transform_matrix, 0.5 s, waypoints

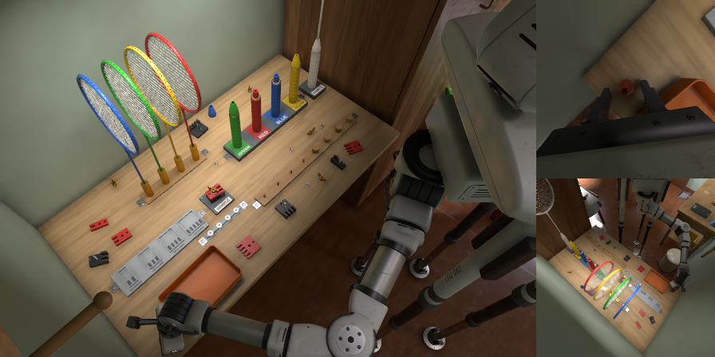R 839 266 33, 33 10 -94, 28 -96 0, 52. Base. Camera 574 429 1092, 0 -52 -85, -100 0 0
matrix: 0.904 0.277 0.326 0.839 0.259 -0.961 0.096 0.266 0.340 -0.002 -0.940 0.033; gripper: 0.052
base: 0.000 0.000 0.000

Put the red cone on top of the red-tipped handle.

matrix: 0.904 0.277 0.327 0.844 0.262 -0.961 0.091 0.267 0.339 0.003 -0.941 0.017
